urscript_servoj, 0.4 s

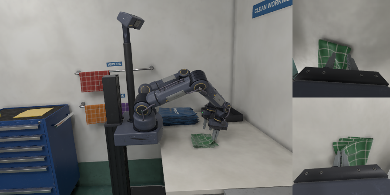R joints 7 63 19 80 -37 59 -59, 507 -117 851, -20 8 -98, -98 -2 20, 2. L joints 4 71 34 74 -46 68 -42, 500 19 866, -24 -10 -97, 97 4 -24, 36. Torso joints 577. Base. Camera 119 -1312 1420, -3 97 -22, 100 2 -7
servoj([0.1230, 1.0922, 0.3396, 1.4002, -0.6502, 1.0269, -1.0355]) # right
rq_move(250) # right
servoj([0.0639, 1.2385, 0.5901, 1.2941, -0.8030, 1.1863, -0.7337]) # left
rq_move(172) # left
set_torso([0.577])
set_base([0.000, 0.000, 0.0000])

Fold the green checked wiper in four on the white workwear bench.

servoj([0.1445, 1.1896, 0.3466, 1.2411, -0.5983, 1.2036, -1.1324]) # right
rq_move(251) # right
set_base([0.000, 0.000, -0.0001])
